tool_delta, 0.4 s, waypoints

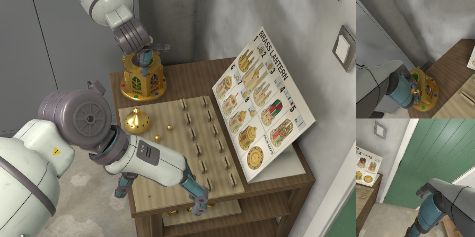R -22 681 405, 0 100 -1, 99 0 -13, 119, tips 21 -14 152, 30 130 154, 6 130 155. L -93 963 1063, 0 100 0, 0 0 -100, 3, tips 22 -42 153, 24 -76 155, 9 -55 81. Base. Camera 1109, 1 75 66, 100 -2 0

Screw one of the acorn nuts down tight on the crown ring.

R500500500t500500500m500500500 L500500504500500500497t501495499i501505498m500500500 B500500500
